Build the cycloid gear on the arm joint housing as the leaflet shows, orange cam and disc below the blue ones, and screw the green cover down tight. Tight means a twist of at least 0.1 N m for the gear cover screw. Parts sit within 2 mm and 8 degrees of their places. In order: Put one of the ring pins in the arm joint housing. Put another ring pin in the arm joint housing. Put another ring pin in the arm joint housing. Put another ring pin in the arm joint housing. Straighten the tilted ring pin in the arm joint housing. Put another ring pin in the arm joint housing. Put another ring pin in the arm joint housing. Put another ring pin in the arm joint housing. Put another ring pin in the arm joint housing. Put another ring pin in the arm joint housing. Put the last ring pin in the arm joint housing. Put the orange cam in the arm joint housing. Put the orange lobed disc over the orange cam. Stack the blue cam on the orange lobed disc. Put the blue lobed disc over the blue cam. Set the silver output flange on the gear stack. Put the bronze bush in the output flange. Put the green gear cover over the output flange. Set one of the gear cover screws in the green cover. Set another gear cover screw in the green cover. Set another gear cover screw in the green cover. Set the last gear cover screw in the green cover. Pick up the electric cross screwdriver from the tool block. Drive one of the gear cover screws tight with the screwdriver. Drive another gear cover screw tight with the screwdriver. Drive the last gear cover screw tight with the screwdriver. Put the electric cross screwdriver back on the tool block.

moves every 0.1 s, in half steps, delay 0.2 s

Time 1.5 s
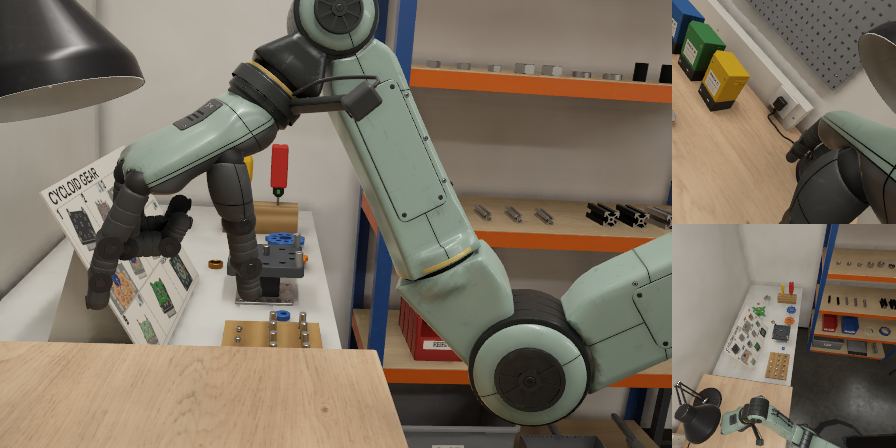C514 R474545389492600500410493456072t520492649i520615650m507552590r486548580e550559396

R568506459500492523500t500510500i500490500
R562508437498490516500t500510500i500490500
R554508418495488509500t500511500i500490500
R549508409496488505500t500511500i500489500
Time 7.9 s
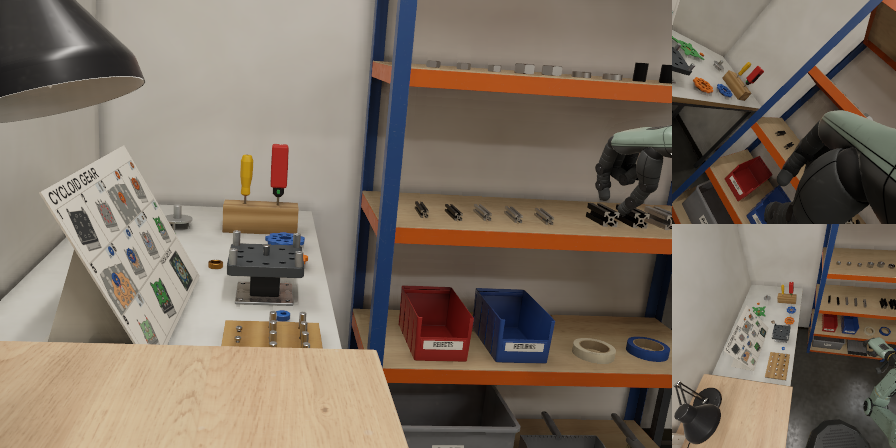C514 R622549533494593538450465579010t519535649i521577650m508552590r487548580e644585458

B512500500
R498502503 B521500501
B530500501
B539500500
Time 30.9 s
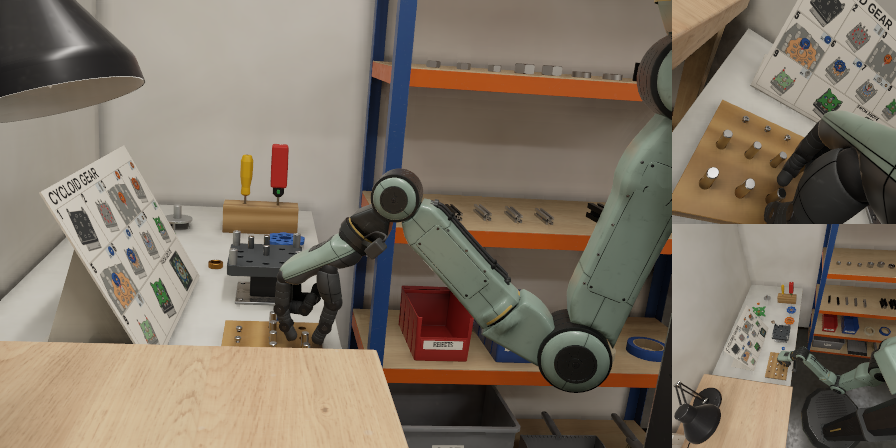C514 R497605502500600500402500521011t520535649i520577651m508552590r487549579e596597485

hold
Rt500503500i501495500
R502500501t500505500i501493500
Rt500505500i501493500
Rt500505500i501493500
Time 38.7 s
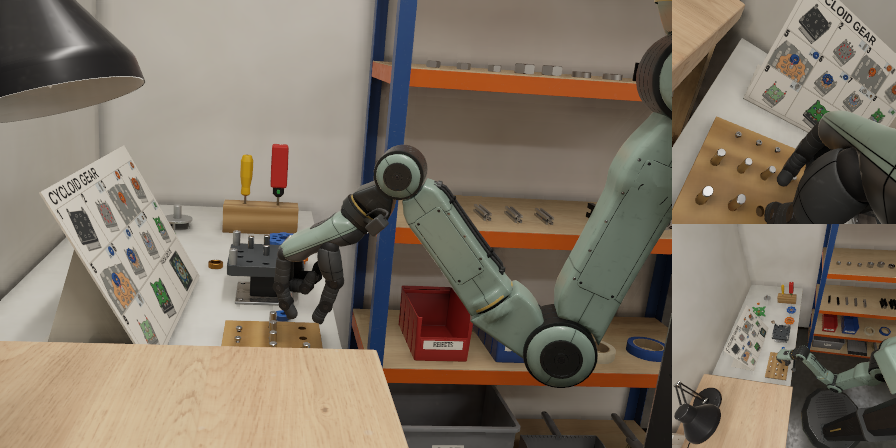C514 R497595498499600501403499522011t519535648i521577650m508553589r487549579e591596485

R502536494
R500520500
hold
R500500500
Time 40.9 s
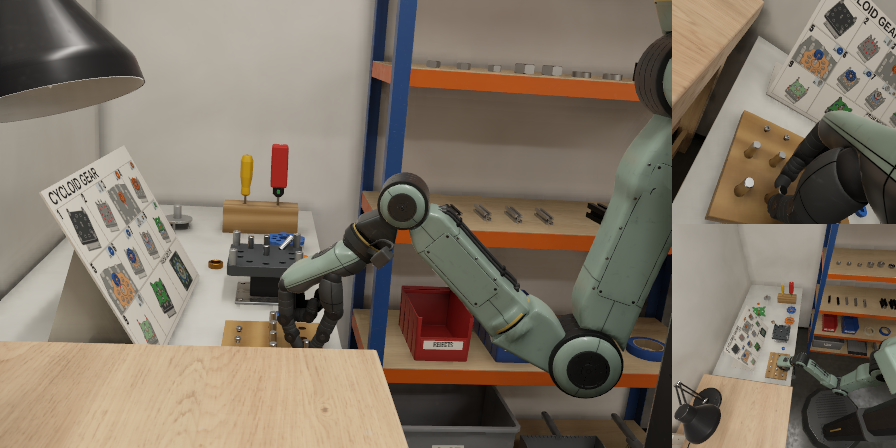C514 R498603492500600501402499520000t520544648i522569650m508553583r487549574e598597483

R471462553500498500500
R459466572500496500500m500500497r500501497
R456470582500496500500
R456470585500494500500m500501498r500501497
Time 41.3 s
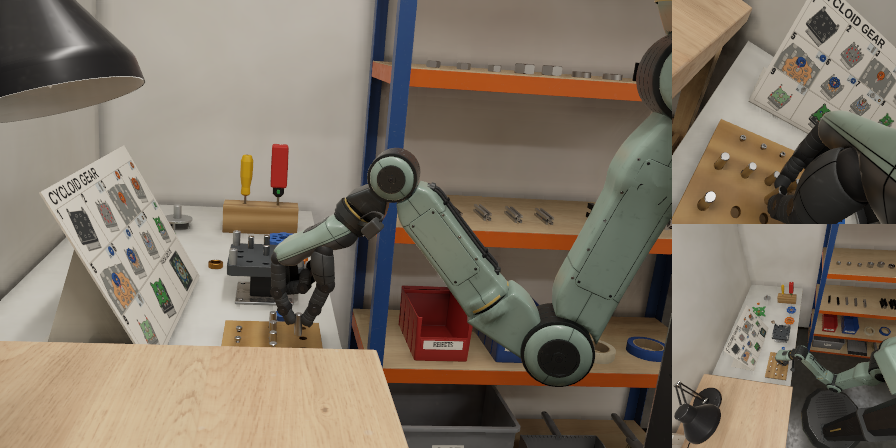C514 R493595501499600501402499519000t520544648i522569650m508553579r487550571e589595486

R460468586500494500500
R465468587500496500500
R474470589502496501500
R482470590502494501500
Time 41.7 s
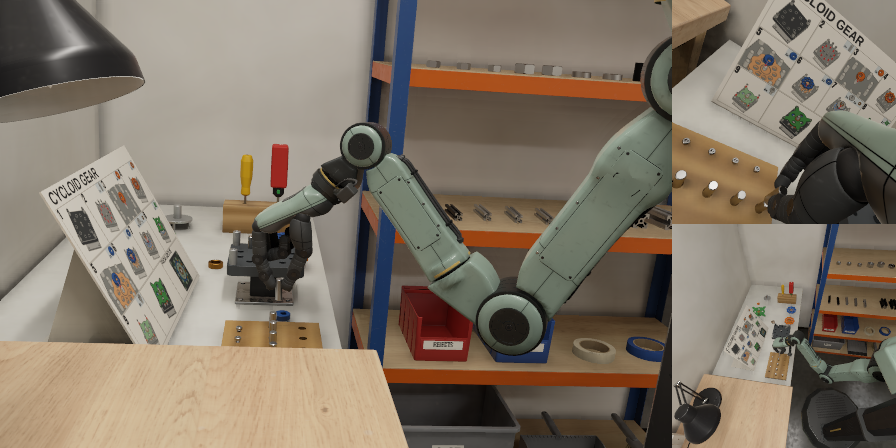C514 R484588520500600500401500515000t520544648i522569650m508554576r487551568e575589496

R493468593502494501500
R499468596502496501500
R507470595502496501500
R514472592500494500500
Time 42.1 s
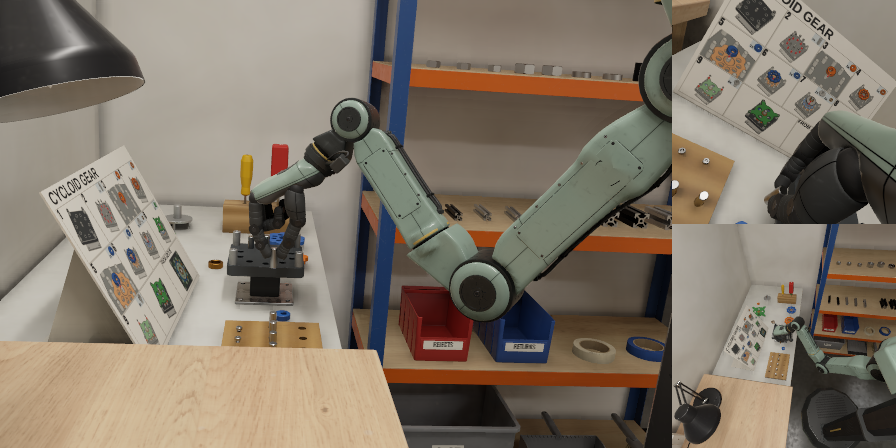C514 R480581541500600500401500511000t520544648i522569650m508554576r487551568e567582508

R518480593
R518492590502496501500
R516512576502496501500
R513530558
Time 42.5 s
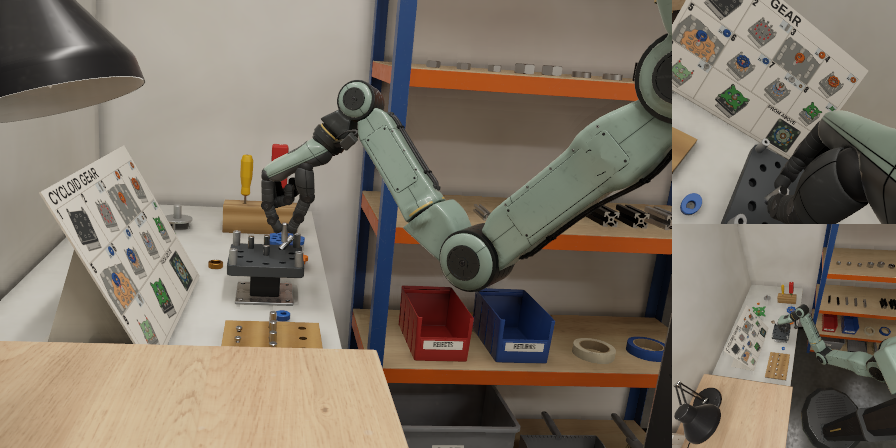C514 R484577562500600500400500507000t520544648i522569650m508554576r487551568e565575521

R507538533
R503538512
R500524503
hold
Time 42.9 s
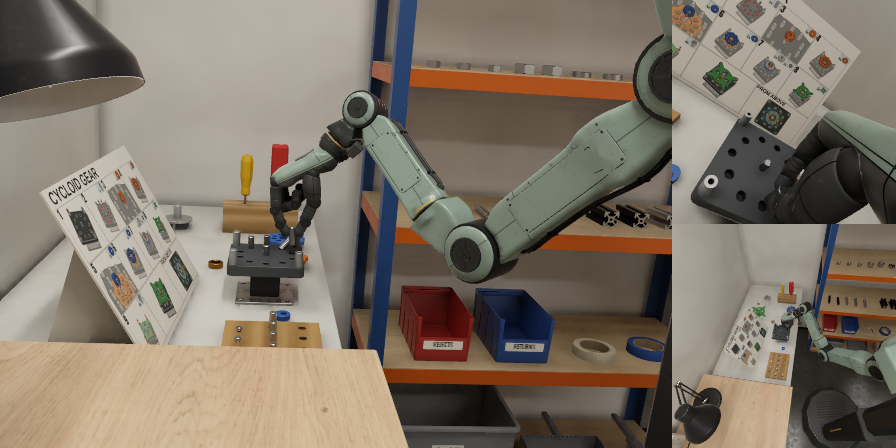C514 R486583573500600500400500505000t520544648i522569650m508554576r487551568e568573527

hold
R500498500500498500500
hold
hold
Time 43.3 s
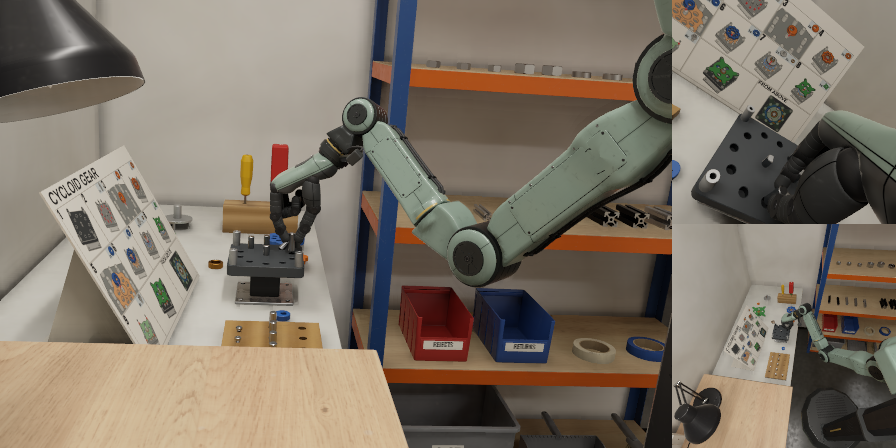C514 R486585573500600501400500505000t520544648i522569650m508554576r487551568e569574526

R503502500501500506500
R506504499501500508500
R504510498
R500514500
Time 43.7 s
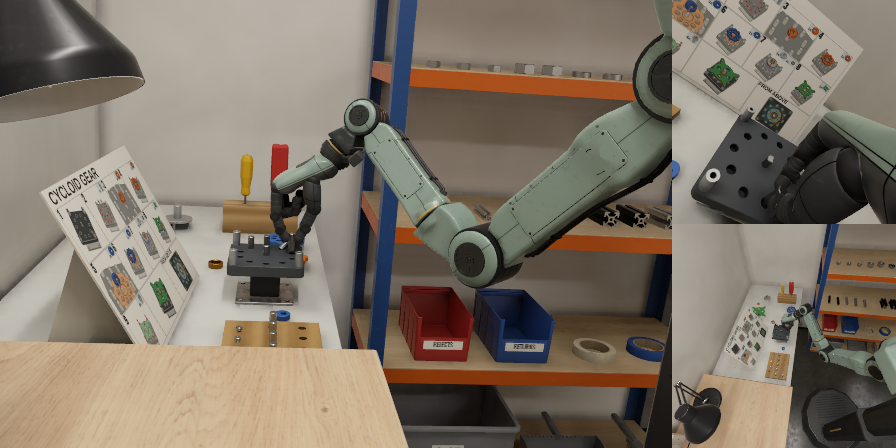C514 R486585573497600501400497505000t520544648i522569650m508554576r487551568e569575526

R500518500
R500520500
R500512500
R500504500
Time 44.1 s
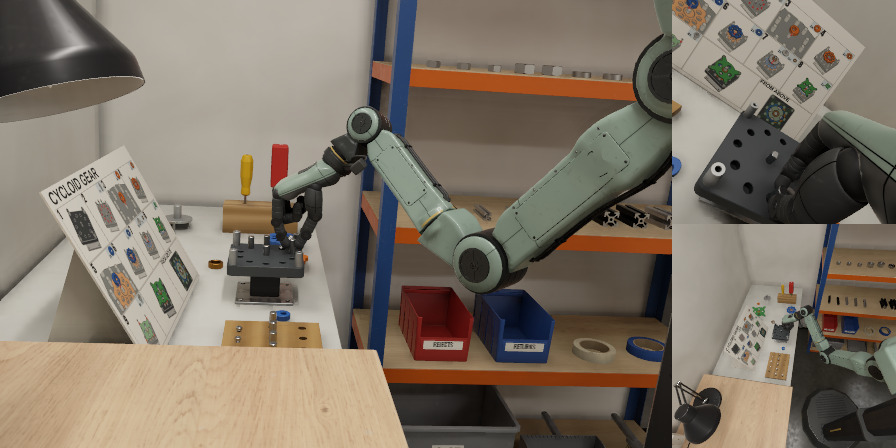C514 R486589573496600501400496505000t520544648i522569650m508554576r487551568e571577525

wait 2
Rt501509497i501491497r500501500
Rt500503499i500497499
Rt500499500i500501500r500499500
R500500500r500499500
Rt500499500i500501500
R500500500
Rt500497500i499503500
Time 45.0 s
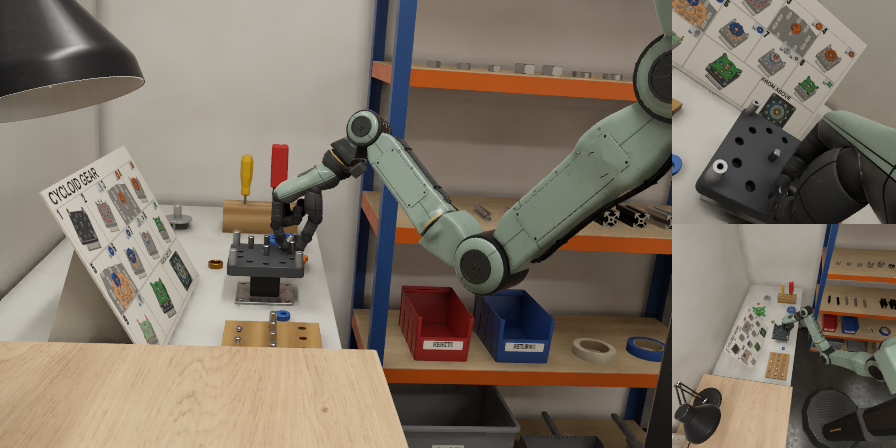C514 R486590573496600501400496505002t519542648i522571650m508554576r487551568e572577525

Rt500494500i499506500m500499503r500499503
Rm500498505r500499506
Rm500497506r500500508
R500498500m499500507r500499507
R500484500498502499500m499500506r500499506
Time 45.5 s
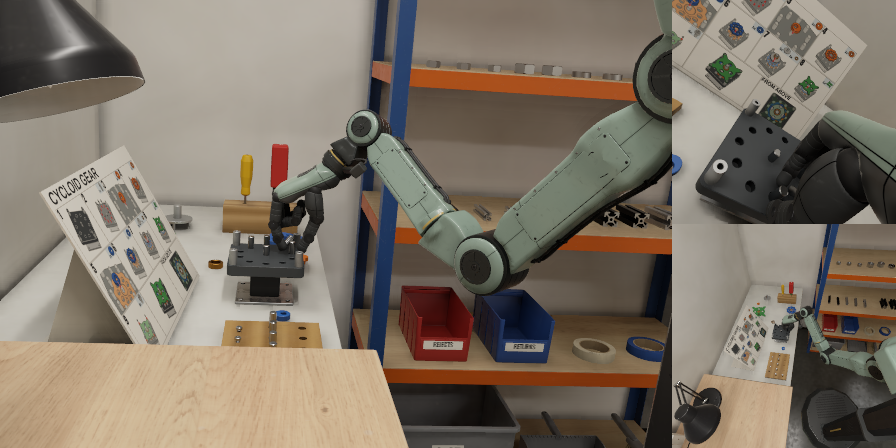C514 R486590573496600501400496505009t519537648i521576650m509553579r487550571e572577524

R500468500496504499500m500501505
R500470503489512501500t500499501
R501480506478518503500m500501502
R501486508475522503500m500500502
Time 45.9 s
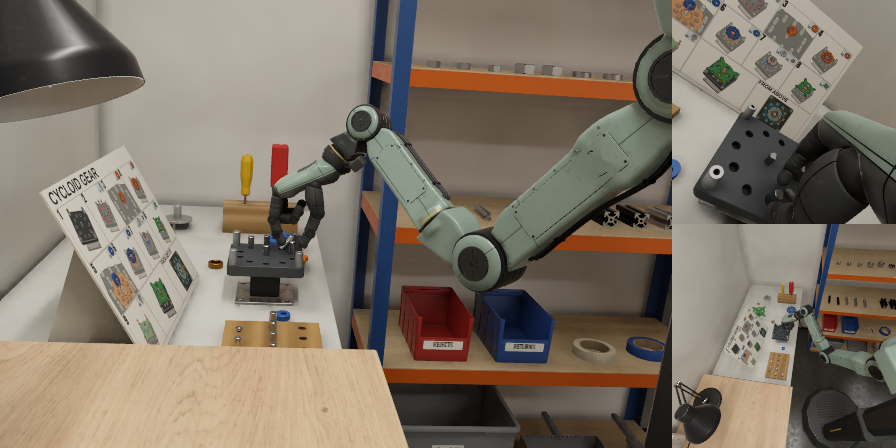C514 R486586573497600499400497506010t519536648i521577650m508552587r487548579e571576526

R501488511475524503500
R501490511475522506500m500500501
R501490511475522506500
R501494511474524507500
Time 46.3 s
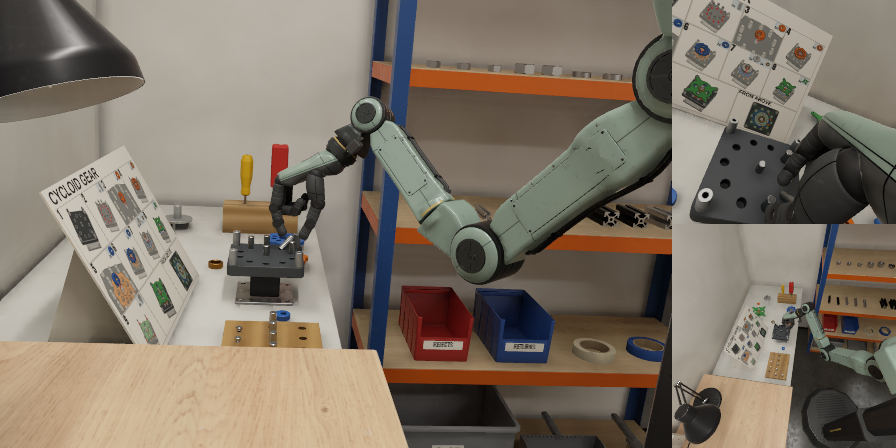C514 R486582574493598482403497523011t519535649i521577650m508552589r487549579e571574529

R502496514475524509500
R502498514477522510500
R502498514477522513500
R502502514477522513500
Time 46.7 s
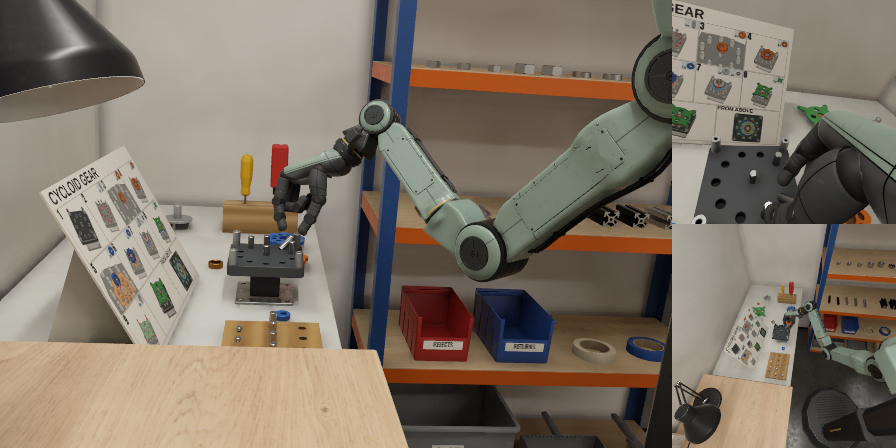C514 R486581576483592466408498540011t519535649i521577650m508552590r487549579e573574531

R502502517477524513500
R503504515477524513500
R503506512479522514500
R503506512480522515500
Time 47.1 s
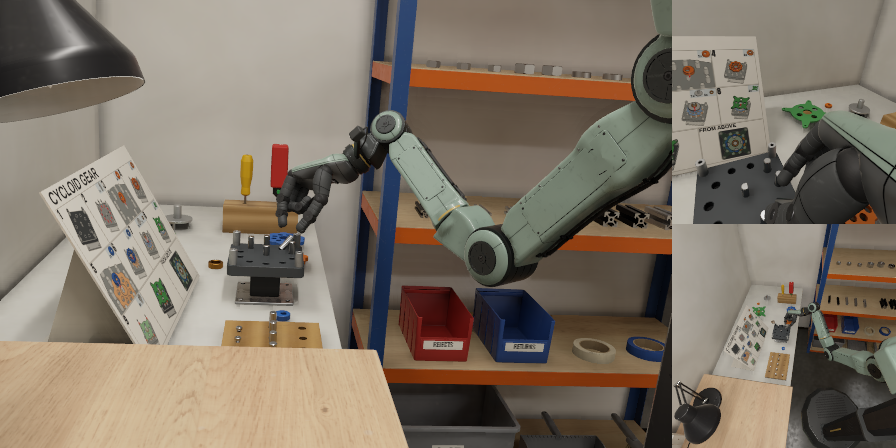C514 R486580579468583454417499556011t519535649i521577650m508552590r487549579e578576531

R501510511482522516500
R500514510486518514500
R501518508489514511500
R502518504
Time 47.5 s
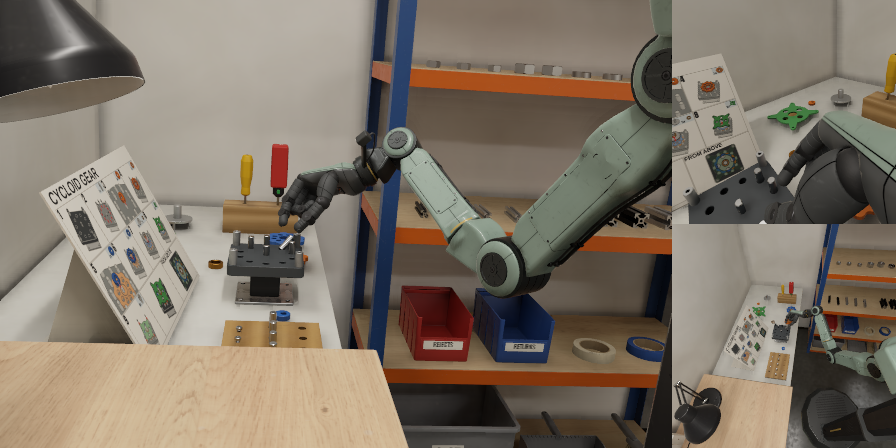C514 R485581581451571449428499569011t519535649i521577650m508552590r487549579e583580528

R502522501
R500522500500502500500
R500520500
R498518499
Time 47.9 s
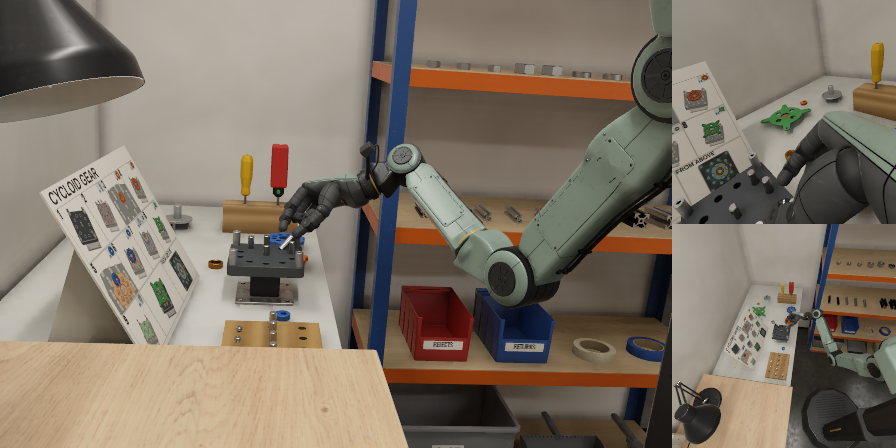C514 R485585583444565449432500574011t519535649i521577650m508552590r487549579e586583526

R500518500
R500512500
hold
hold
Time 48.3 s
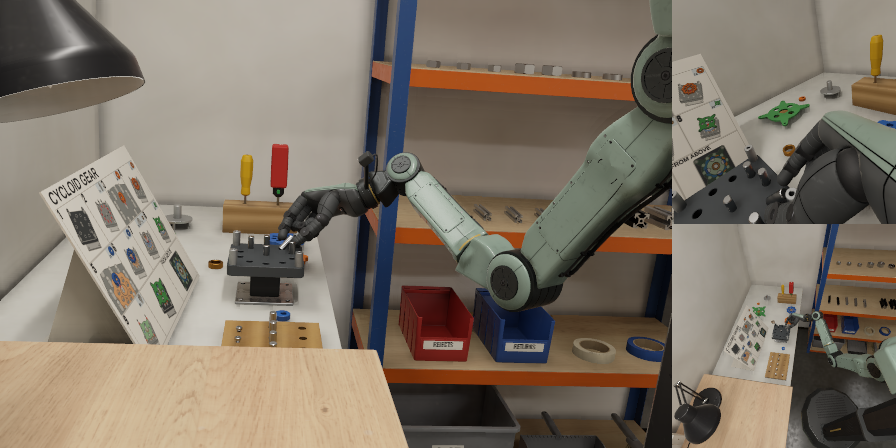C514 R485589583444565449433500574011t519535649i521577650m508552590r487549579e586584525

Rt501503500i500499500
Rt500506500i500496501
Rt500506500
Rt500506500i501495500
Rt500505500i501493500
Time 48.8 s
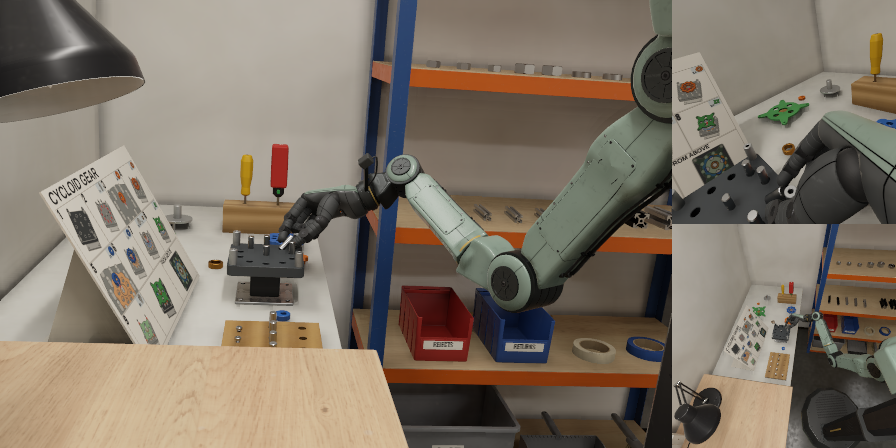C514 R485590583444565449433500574006t519539649i521575651m508552590r487549579e586584524

Rt500505500i501493500
Rt500501499i500497499
Rt501507498i501493497m500500499r500500499
Rt502512496i502488496m500499496r500500496
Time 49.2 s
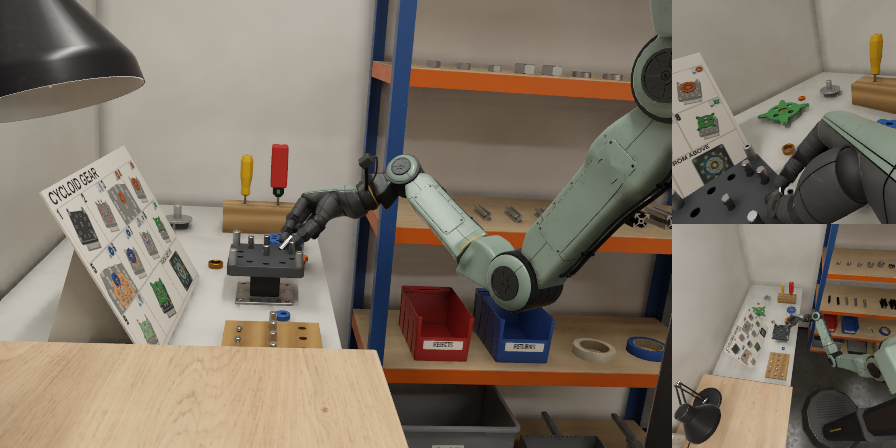C514 R485590583444565449433500574000t519543650i521570652m508552590r487549579e586584524

Rt502515495i503486495
R500498500m500500496r500500496
R500496500502500497500t502515495i502485495m500500496r500500497
R498492499505500494500m500500496r500500497
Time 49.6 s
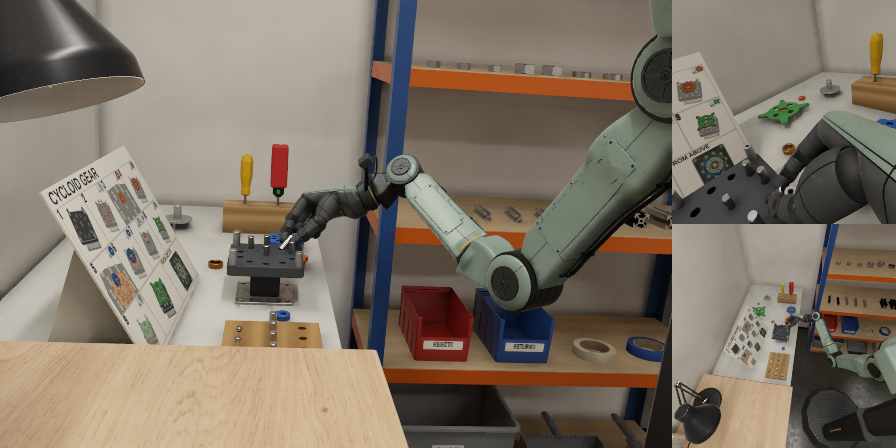C514 R485590583444565449433500574000t519544649i522569650m508551586r487549576e586584524

R497488498510500490500m500500496r500501497
R497486498513500487500
R494486495516500482500m500500496r500501497
R493488492520498478500
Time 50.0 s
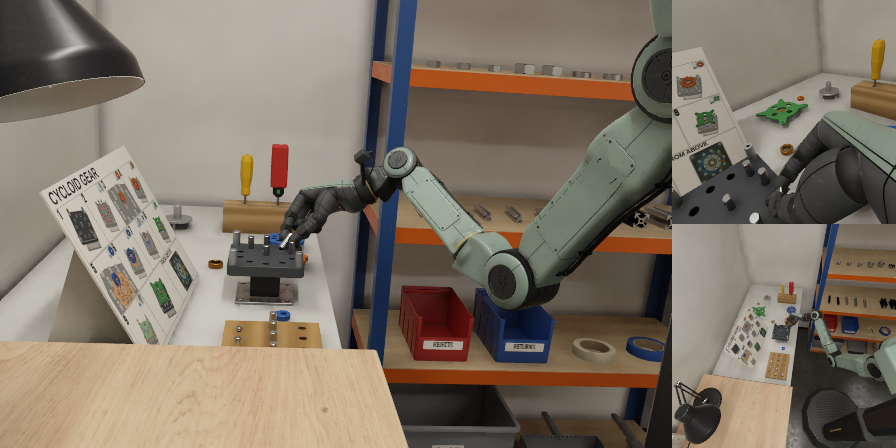C514 R485588582448571453433499574000t518544648i522569651m508552581r487549572e585583525

R492488491523498474500m500501497r500501497
R491488493524500473500
R491490493524500473500
R489490491524500473500t504514496m500501498r500501499
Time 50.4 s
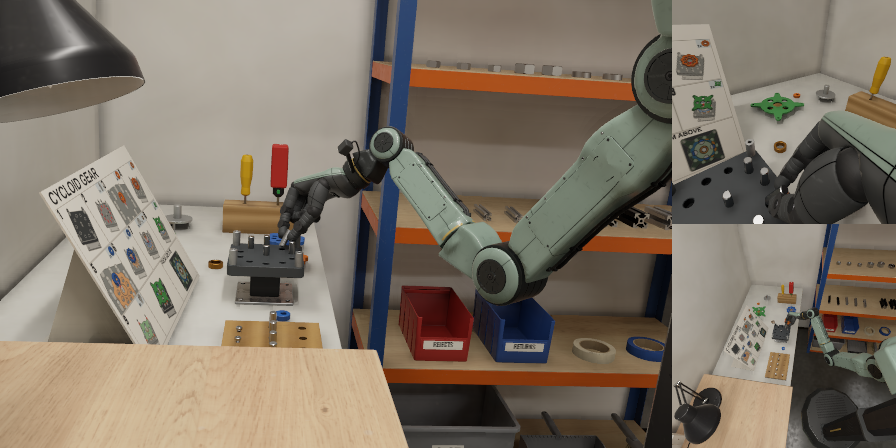C514 R484586581461585465433500574000t518544648i522569651m508553577r487550568e580581525

R489494491524500473500
R489496491524500473500
R489496491523500474500
R490496490521500476500
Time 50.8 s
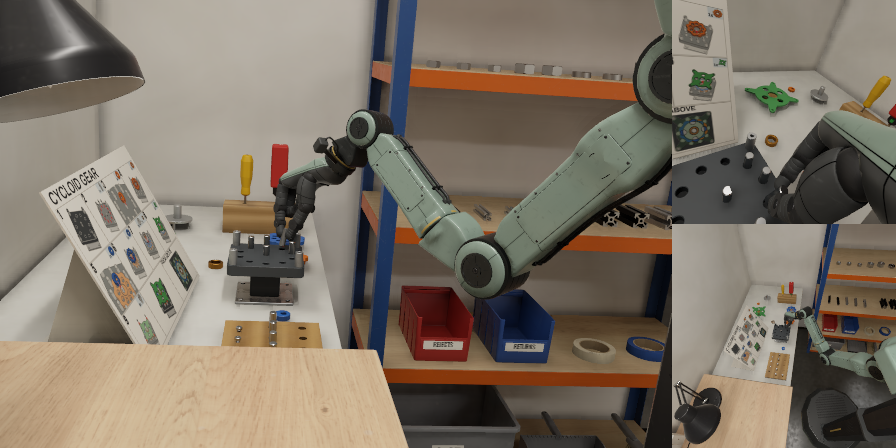C514 R482585580480596482433500574000t519544649i522569651m508554575r487551567e572578523

R492498491522500479500
R493500492516500482500
R495500496507498491500
R498498499502498497500
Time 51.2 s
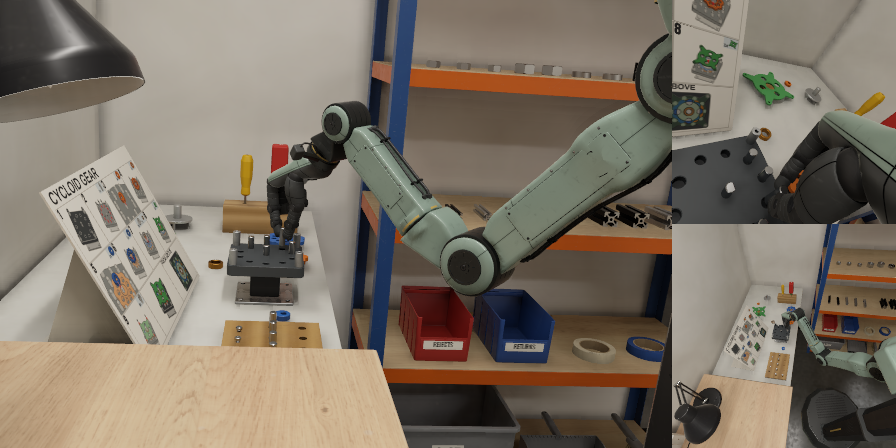C514 R481585579497600498433500574000t519544649i522569651m508554575r487552567e565576519

hold
hold
R500502497506500502500
R501506496509502505500
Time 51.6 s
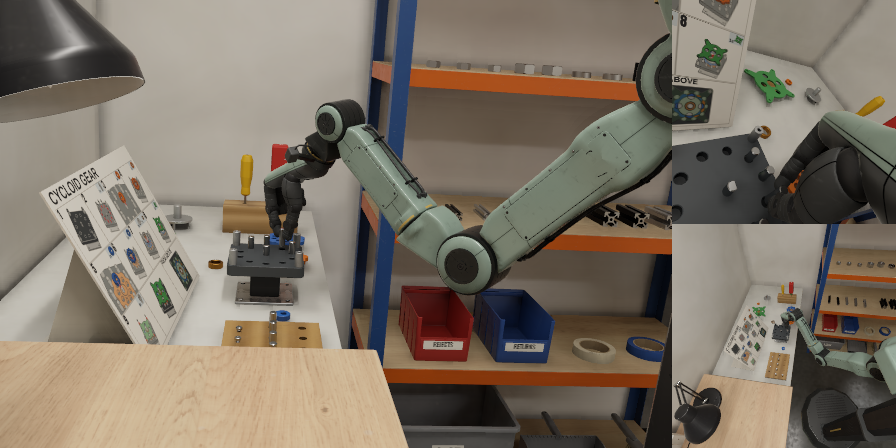C514 R481585579500600500432500574000t519544649i522569651m508554575r487552567e563575518

R502510497508502503500
R501514498
R500518500
R500520500
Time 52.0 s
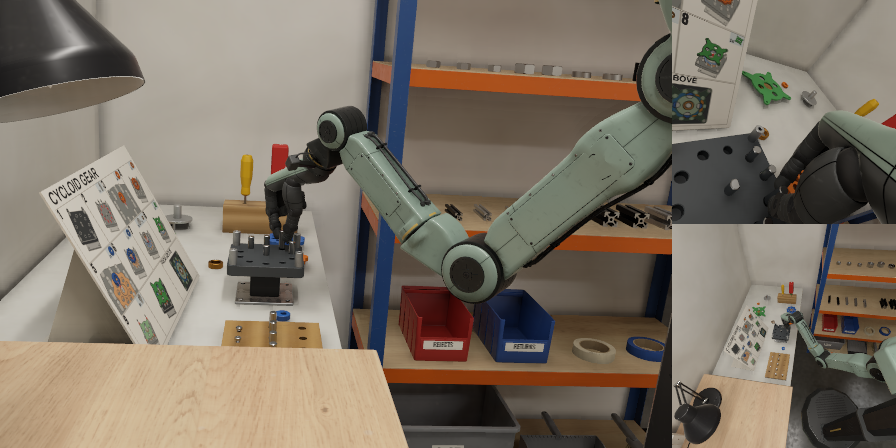C514 R481586579498600505433495574000t519544649i522569651m508554575r487552567e565577516

R500514500
hold
hold
Rt503510497i502489496
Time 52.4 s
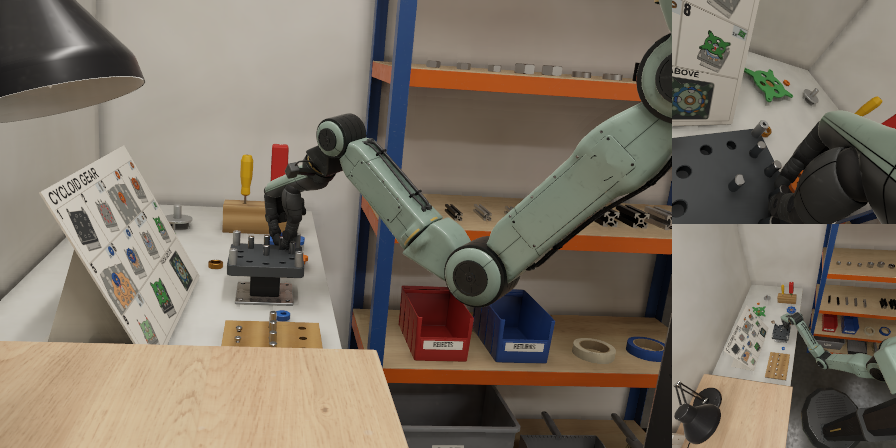C514 R481589579498600505433495574000t519545649i521569651m508554575r487552567e566578515

Rt501504499i501496499
R501502498t500499500i500501500
hold
Rt500498500
Ri499500500
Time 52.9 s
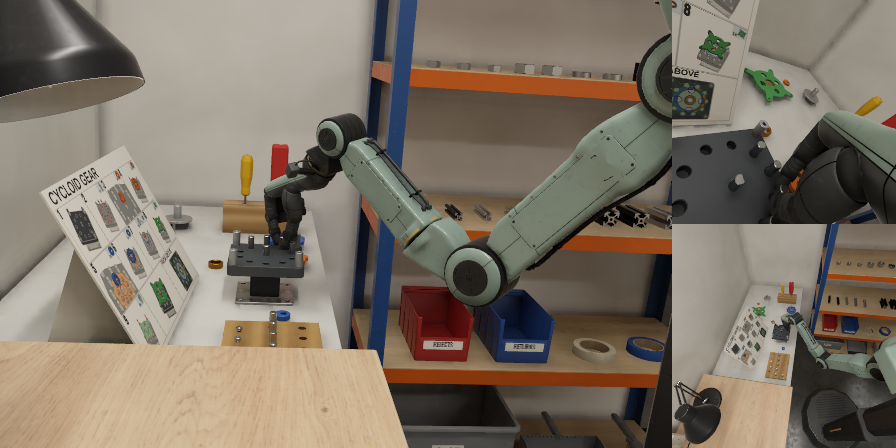C514 R481589579498600505433495574000t519545649i522571651m508554575r487552567e566578515

Rt500495500i499502499
Rt501490500i499506499m500498503r500499504
Rt501487500i499507499m500499505r500499506
Rt501486501i499504500m500499509r500499506
Rt501485502i500501500m500500508r500499506
Rt501484502i500499500m500500504r500499506
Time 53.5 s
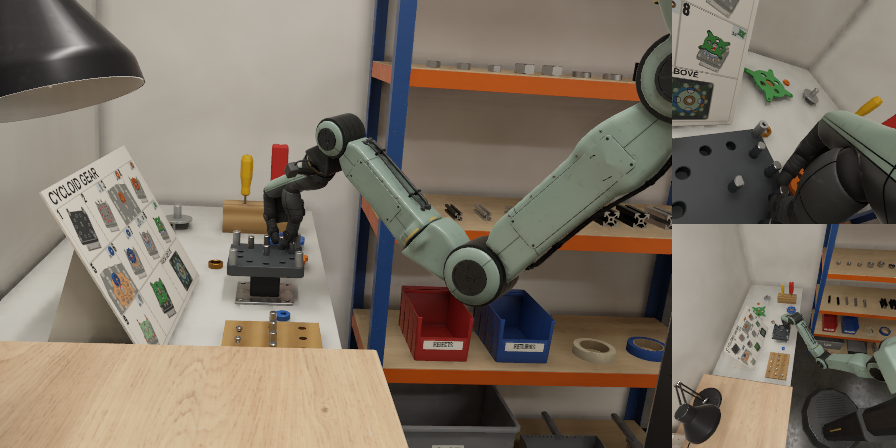C514 R481589579498600505433495574003t519543647i521577650m508552578r487551571e566578515

R505500494t501484502m500500503r500498505
R505486494t500482503m500500503r500499503
R504470488t500482503
R501462470500496500500t499483503m499500503
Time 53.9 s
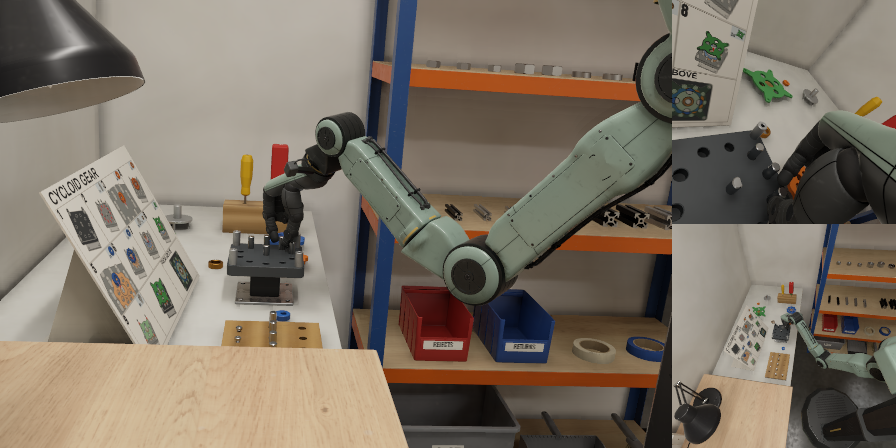C514 R480589579498600505433495574005t520541646i521578650m508552585r487549578e566578516

R498466448500494500500m499501502
R493482421500490500500t499497501
R489498405498484499500t500509499
R489510397497480498500t500511499
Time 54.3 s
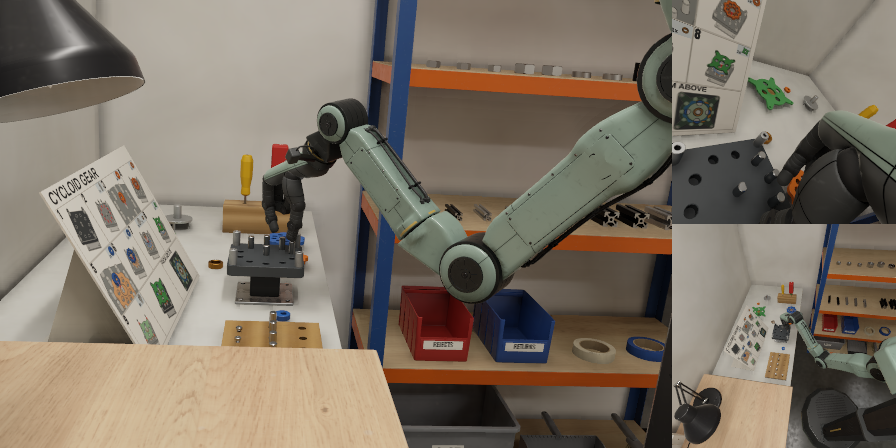C514 R480582573498600505431495573022t520523650i521578650m508552589r487548580e564577514

R491516399497480498500t500509499
R493518398498480499500
R499518398498478499500
R506518398496478499500
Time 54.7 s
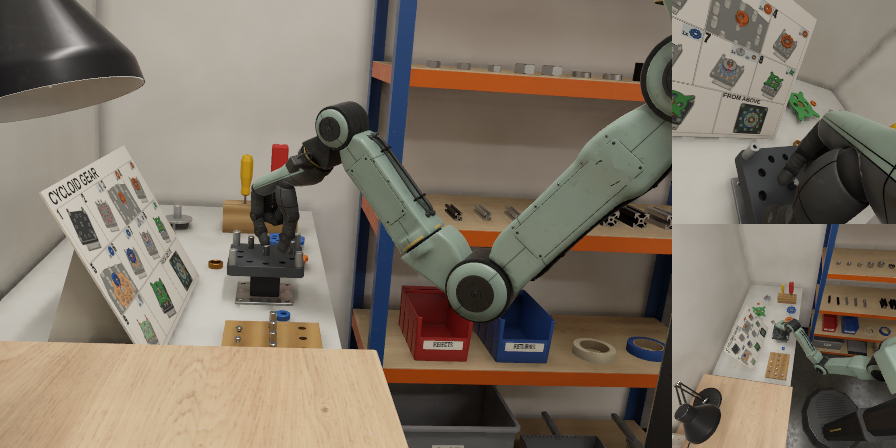C514 R478583551498600504422496563013t520533649i521578650m508553590r487548580e565582505

R513520399496478499500
R521520402497478498500
R528518403497478498500
R534518405498480499500
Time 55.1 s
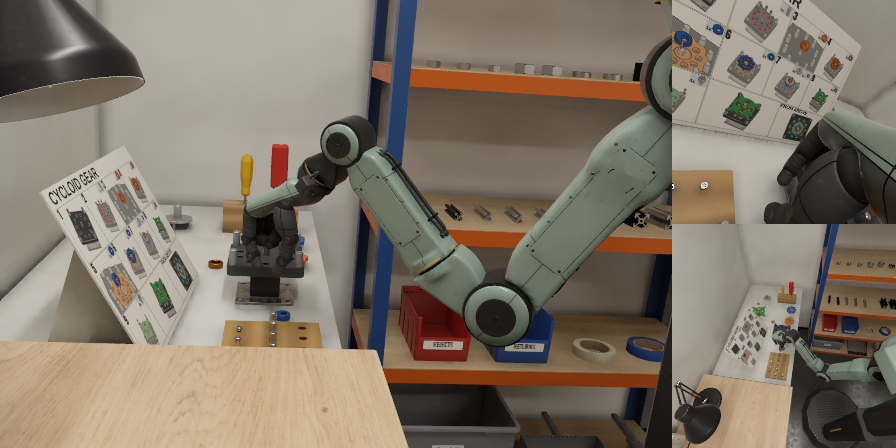C514 R479587528498600503413497549011t520535649i521578650m508553590r487548580e571587495

R540518407498480499500
R544518408497478498500
R546520412497478498500
R545522413497484498500
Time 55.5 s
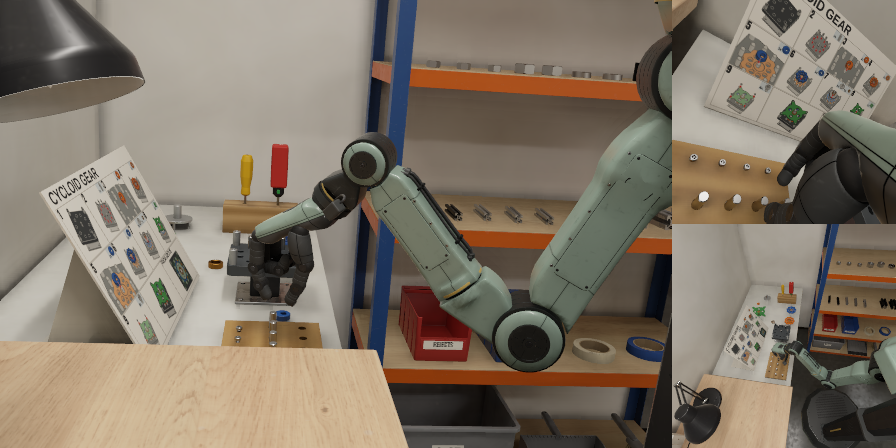C514 R486591506498600502406498535011t520535649i521578650m508553590r487548580e580592487

R543524419497488498500
R530530442
R518536468
R507538485
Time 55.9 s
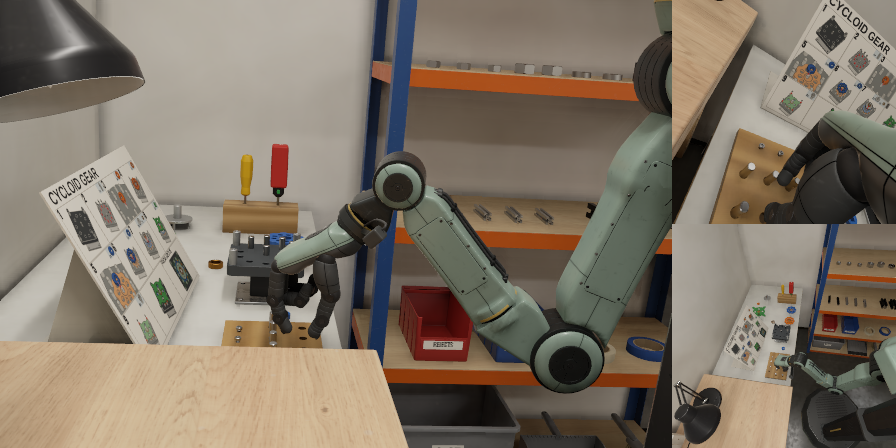C514 R497596487500600501402499522011t520535649i521578650m508553590r487548580e592596482

R502534497
R500520500
hold
hold
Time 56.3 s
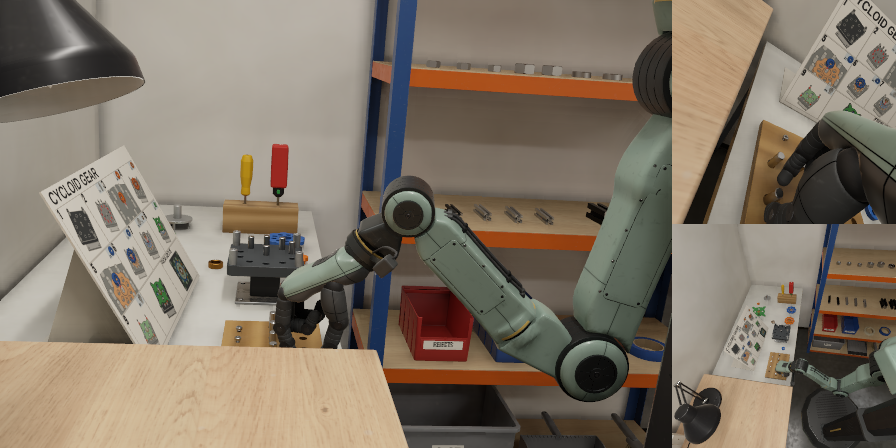C514 R499604483500600500402500521011t520535649i521578650m508553590r487548580e599597480

Ri500499500
Rt500503500i501495500
Rt500504500
Rt500504500i501495500
Rt500504500i500495500
Rt500504500
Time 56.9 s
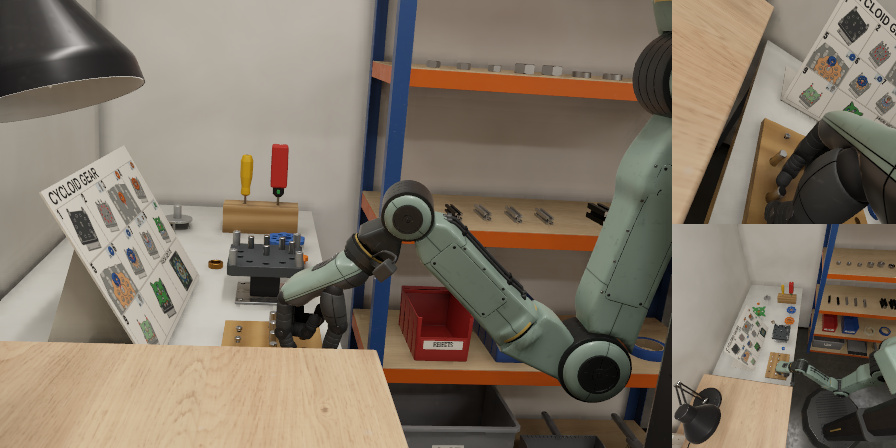C514 R499605483500600500402500521007t520537649i521574650m508553590r487548580e599598480

Rt499504500i500495500
Rt499500500i500499500
Rt500504498i501495498m500500499r500500499
Rt501510497i502490496m500500496r500500496
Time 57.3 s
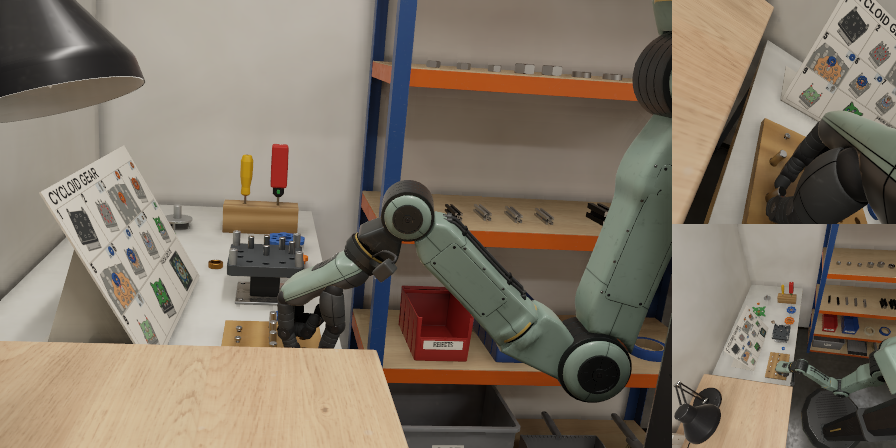C514 R499605483500600500402500521001t520541649i521570651m508553590r487548580e599598480

R500498500t502514495i502487495
R500486500t502513496m500500496r500500496
R499472502m501500496r500500497
R493466515r500500497
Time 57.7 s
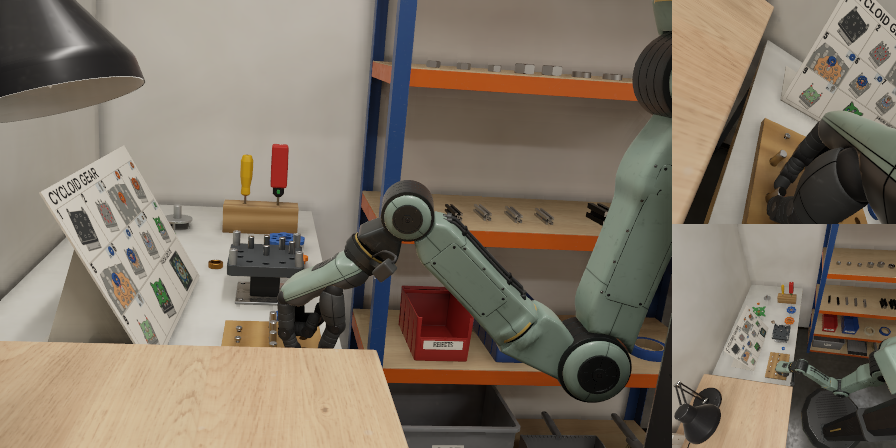C514 R499605483500600500402500521000t520542648i522568650m508553586r487549576e599598480

R482464532500498500500m500500496r500501497
R470464555m500500496r500501497
R459466575500496500500
R456468585500494500500m500500497r500501497
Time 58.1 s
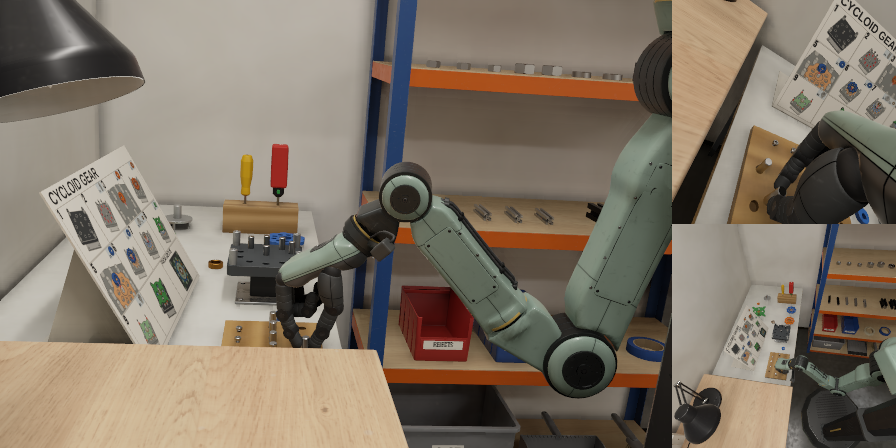C514 R497598486500600500402499521000t520542648i522568650m508553582r487549572e593596481

R458470586500496500500m500500497
R460470586500496500500
R465470590502494501500m500501498r500502499
R474470591502494501500
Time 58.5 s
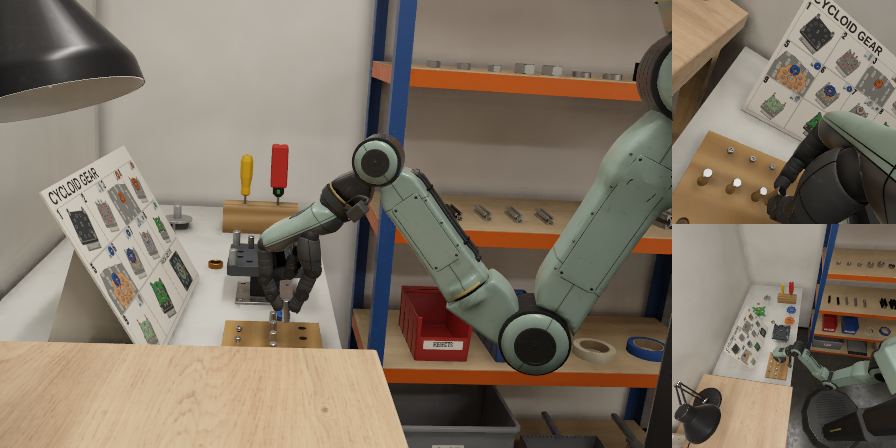C514 R488591504500600500402500517000t520542648i522568650m508553578r487550569e580592489

R483468593500496500500
R491468595500496500500
R499470596502494501500
R507470595502494501500
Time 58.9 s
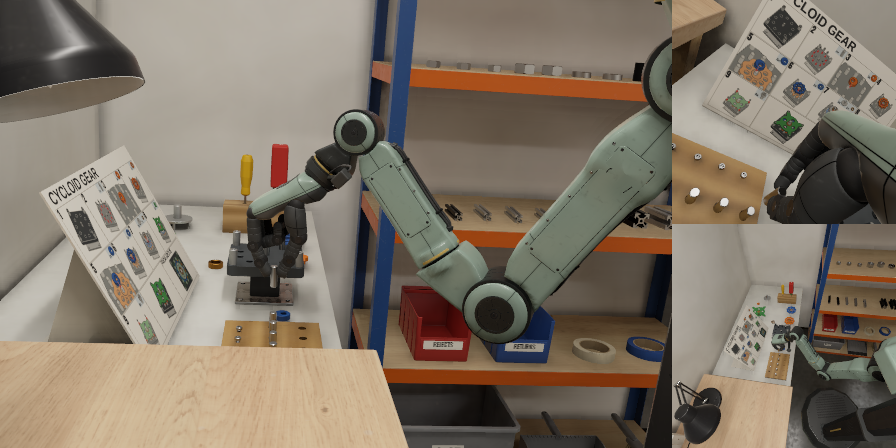C514 R482584524500600500401500513000t520542648i522568650m508554576r487552568e570585501

R514472595502496501500
R517480595502496501500
R518492590500496500500
R515512578500496500500
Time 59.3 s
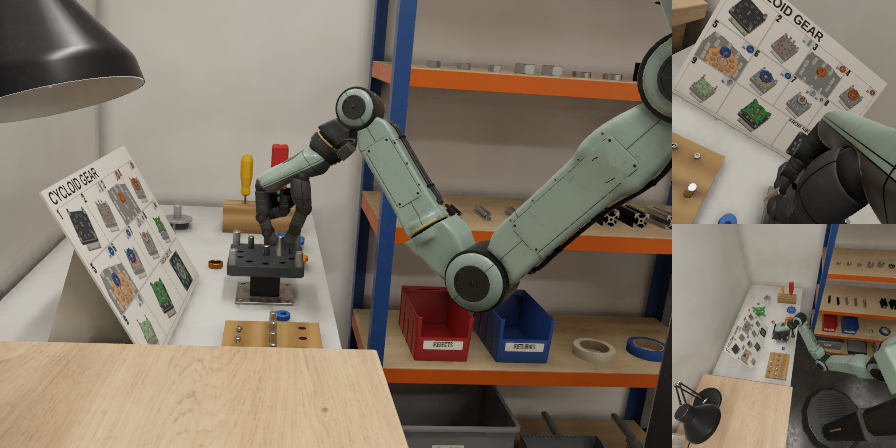C514 R483577546500600500400500509000t520542648i522568650m508554576r487552568e566579514

R511530560
R507540536
R503538515502500501500
R502524504
